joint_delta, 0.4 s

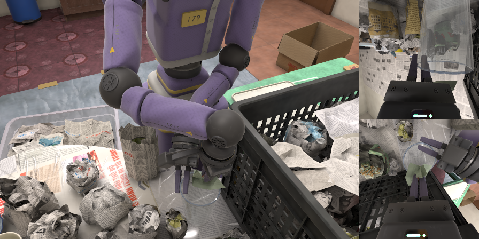R joints 60 27 -53 81 58 -104 -45, 404 -130 214, -21 0 -98, -98 8 21, 2. L joints 26 -11 -65 64 -41 -38 54, 364 -172 133, 71 -41 -57, 57 82 11, 8. Torso joints 152. Camera 717 -340 721, -67 31 -68, 41 91 0

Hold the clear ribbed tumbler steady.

R472505492502486528499498 L499502500503501501500497
